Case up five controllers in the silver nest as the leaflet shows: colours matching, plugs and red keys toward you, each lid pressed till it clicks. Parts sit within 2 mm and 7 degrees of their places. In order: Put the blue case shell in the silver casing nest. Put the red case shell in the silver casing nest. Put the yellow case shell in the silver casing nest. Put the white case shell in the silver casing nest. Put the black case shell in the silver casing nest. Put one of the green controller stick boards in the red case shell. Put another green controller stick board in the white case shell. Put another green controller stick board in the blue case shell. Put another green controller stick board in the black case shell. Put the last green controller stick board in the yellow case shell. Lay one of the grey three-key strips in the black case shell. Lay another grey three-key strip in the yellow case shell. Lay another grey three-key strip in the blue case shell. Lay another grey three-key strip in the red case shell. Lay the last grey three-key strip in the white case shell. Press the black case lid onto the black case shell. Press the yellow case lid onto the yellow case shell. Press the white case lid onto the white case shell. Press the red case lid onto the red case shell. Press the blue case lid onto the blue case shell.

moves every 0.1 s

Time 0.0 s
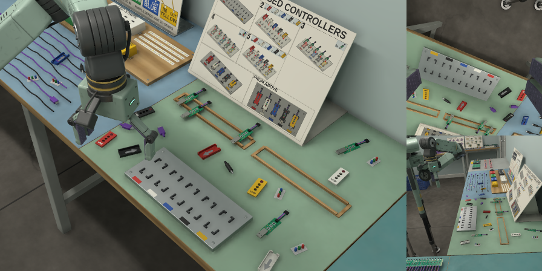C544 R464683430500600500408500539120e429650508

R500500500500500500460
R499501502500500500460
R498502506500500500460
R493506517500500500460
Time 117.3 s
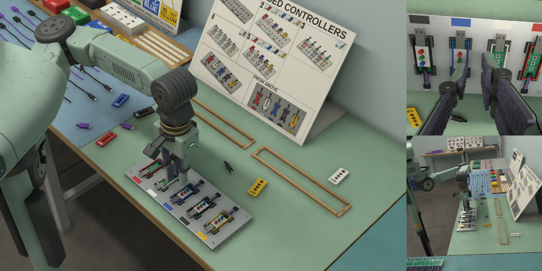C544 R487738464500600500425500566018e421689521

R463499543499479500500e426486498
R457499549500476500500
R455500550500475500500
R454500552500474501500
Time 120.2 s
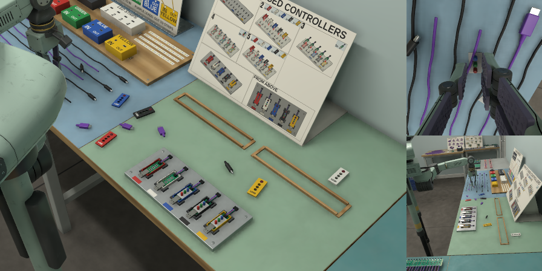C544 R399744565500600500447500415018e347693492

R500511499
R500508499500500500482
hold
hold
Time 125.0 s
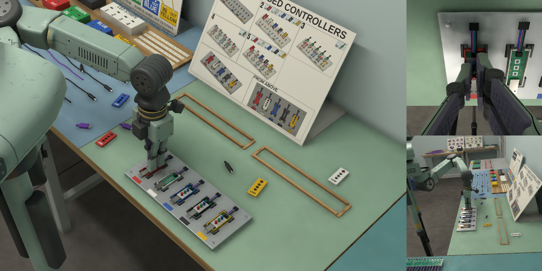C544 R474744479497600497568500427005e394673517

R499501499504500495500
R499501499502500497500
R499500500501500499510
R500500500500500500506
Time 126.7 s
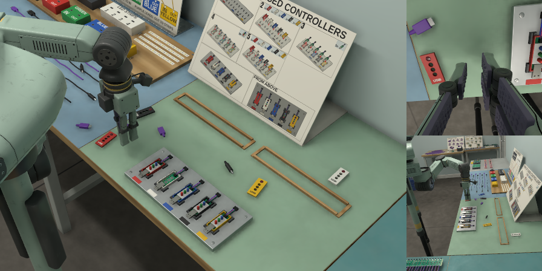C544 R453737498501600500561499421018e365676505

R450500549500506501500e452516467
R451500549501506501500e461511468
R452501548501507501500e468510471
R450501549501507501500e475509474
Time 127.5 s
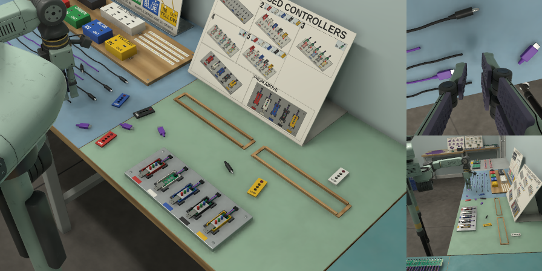C544 R411737539501600500546499411018e341686484

R451500549501506501500
R451503549501506501500
R453505548501506501500
R458509544501506501500
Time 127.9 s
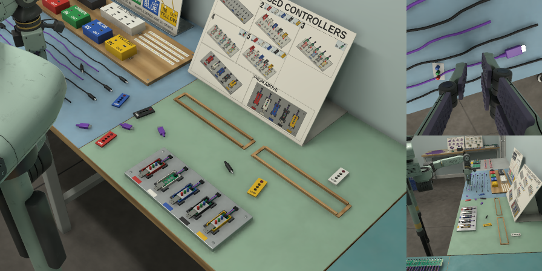C544 R391739559501600499538499407018e341687484

R464513537501505501500
R476512526501503501500
R489507513501502501500
R496503506
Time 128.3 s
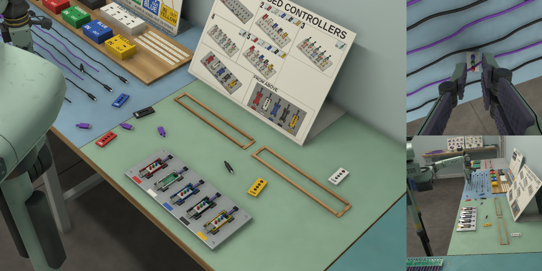C544 R382743568500600499533499406018e343689487

hold
hold
R501500500
hold
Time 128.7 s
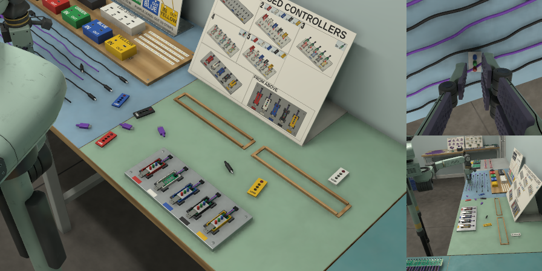C544 R382743569500600500533500406018e343689487

R500502500
R500505500
R500510499
R501513499500499500500
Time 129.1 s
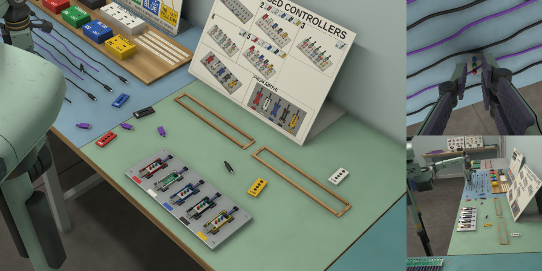C544 R382745568500600500533500406018e343690487

R500511500
R500507500500500500482
R500503500
hold
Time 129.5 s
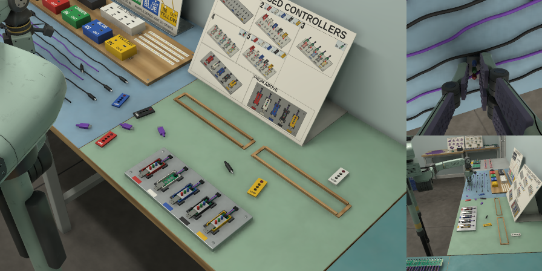C544 R382748568500600500534500406009e343692487

hold
hold
hold
hold
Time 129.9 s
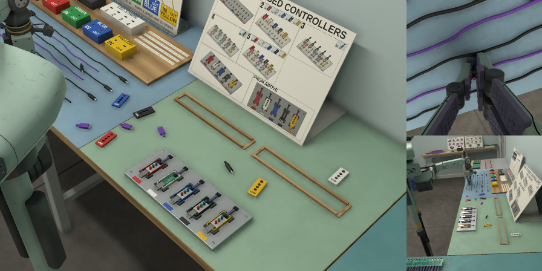C544 R382748568500600500534500406005e343692487

hold
R500499500
R500493500
R501486499
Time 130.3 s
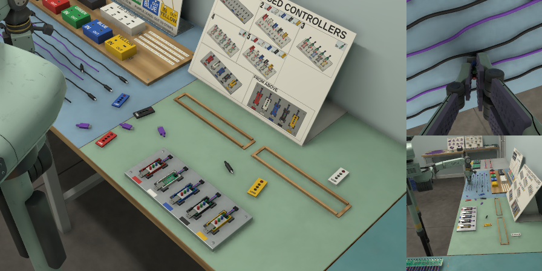C544 R382746568500600500534500406005e343691487

R503477497
R507472493500499500500
R518480482500497500500
R530492470500496500500e494499492
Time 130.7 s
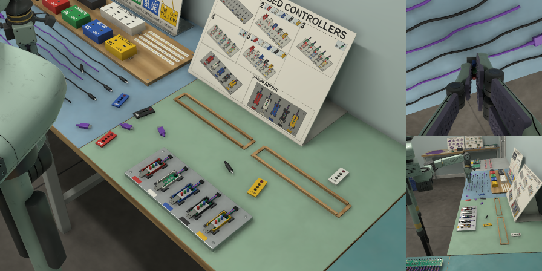C544 R387738563499600500536501407005e342686486

R540498460500495499500
R546500455499495499500
R549500452499495499500
R549500453499494500500
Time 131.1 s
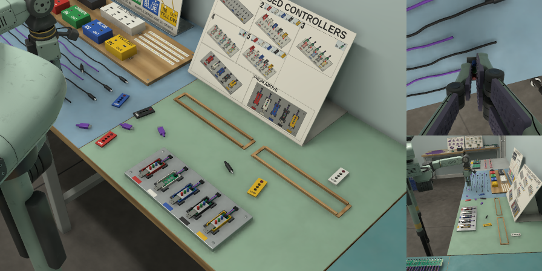C544 R404737546500600501542501409005e340686483

R549500452499494499500
R550501451499494499500
R549501452499495499500
R550500451499495500500e518497522
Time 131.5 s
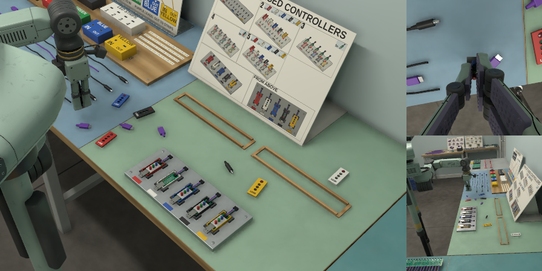C544 R425737526500600501550501413005e343683487

R550500451499494500500e523495526
R549500452499494499500
R550500451499494499500
R550500451499494499500
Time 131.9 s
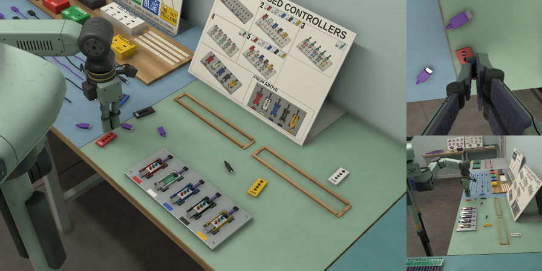C544 R448737503499600501558501418005e356679499

R549501452499495499500
R550501452499495499500
R550501451499494499500
R550502451500494499500e573487526
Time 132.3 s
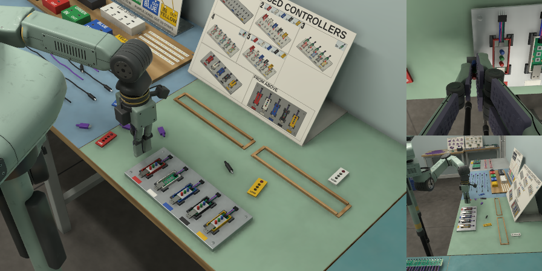C544 R468738482499600500564501423005e380672512

R545504456500495499500
R538506463499496499500
R526505475499497499500
R515503487
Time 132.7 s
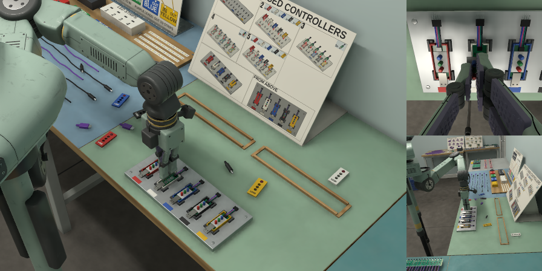C544 R482740469500600501568501427005e405668517

R506501495
hold
hold
hold
R500502500498500502500
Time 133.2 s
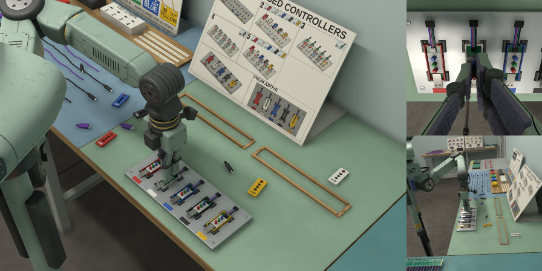C544 R483740468500600500568500427005e407669518

R501504501496500504500
R501506501495500505500
R501508501495499505500
R500508501497500504500
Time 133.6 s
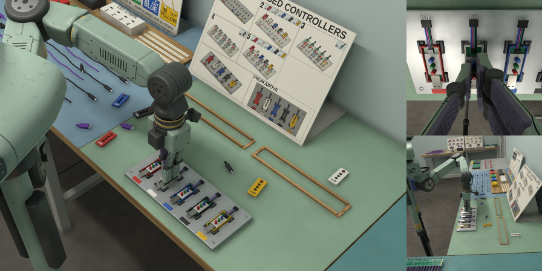C544 R483742469494600494569500427005e409671519

R501505501
R501502501500500500500
hold
R500501500502500498500
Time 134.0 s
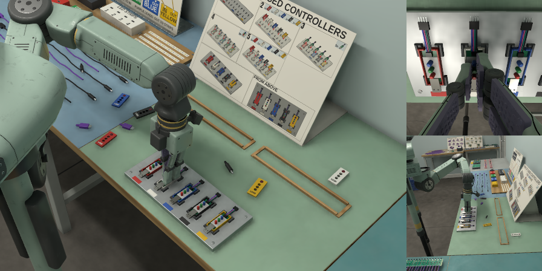C544 R483744469492599493569500427005e410672519

R500501499504500496500
R499501499505500495500
R499501499504500495500
R499501499503500496500
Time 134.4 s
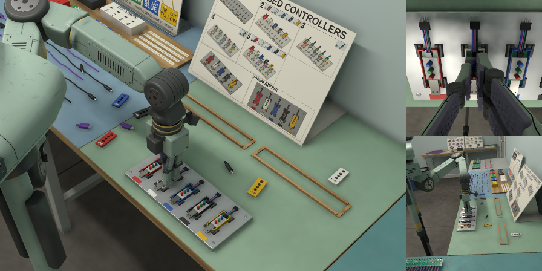C544 R483744469499600499568500427005e409671518

R499500499501500499510
R499500500500500500506
hold
hold
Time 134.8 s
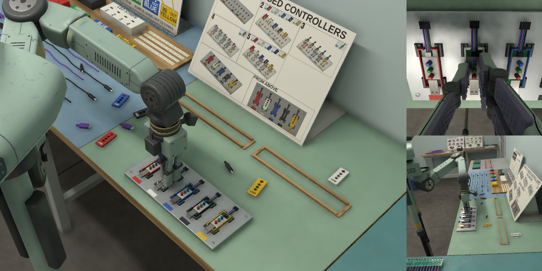C544 R483744469500600500568500427012e408670518

hold
hold
R500496500
R500491500
R499485504
